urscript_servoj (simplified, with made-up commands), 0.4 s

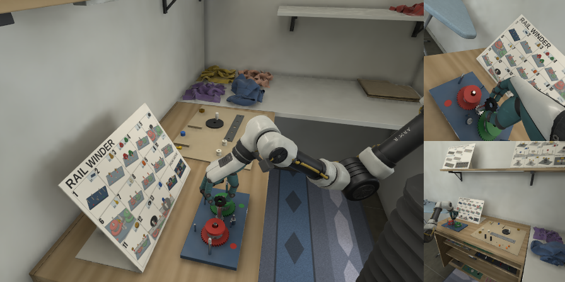R joints 27 10 100 8 -87 6, 559 -283 105, 2 3 -100, 100 -7 2, 29, tips 15 24 124, 24 68 125, 6 68 125, -10 43 56, -22 42 51. Torso joints 345. Base. Camera 695 239 642, -18 -82 -54, -98 21 0
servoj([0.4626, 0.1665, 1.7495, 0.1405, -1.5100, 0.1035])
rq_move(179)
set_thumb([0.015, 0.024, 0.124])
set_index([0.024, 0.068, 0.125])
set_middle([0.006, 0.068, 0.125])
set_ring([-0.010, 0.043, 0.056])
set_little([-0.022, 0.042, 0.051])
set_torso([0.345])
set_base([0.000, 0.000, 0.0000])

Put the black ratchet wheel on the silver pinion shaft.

servoj([0.4489, 0.1667, 1.7262, 0.1553, -1.4760, 0.0734])
rq_move(219)
set_thumb([0.016, 0.037, 0.121])
set_index([0.023, 0.062, 0.123])
set_middle([0.006, 0.063, 0.124])
set_ring([-0.011, 0.042, 0.056])
set_little([-0.021, 0.041, 0.051])
set_base([0.000, 0.000, 0.0002])
